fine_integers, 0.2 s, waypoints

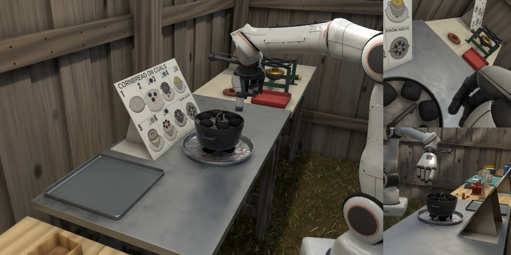R 370 -479 179, 0 0 -100, -8 -100 0, 29, tips 23 31 156, 23 101 158, 9 61 102, -14 58 89, -31 57 80. Base. Camera 428 708 638, 8 -90 -42, -99 -10 2
37039,-47862,17888,-31365,1195,61,2917,2291,3095,15576,2338,10144,15785,890,6140,10248,-1389,5792,8877,-3082,5662,7997,0,0,0

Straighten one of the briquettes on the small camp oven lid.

36781,-48474,18979,-31336,-1279,7,4305,2270,1864,17459,2178,11394,17724,891,6141,10534,-1394,5740,9296,-3069,5674,8172,2,-15,0
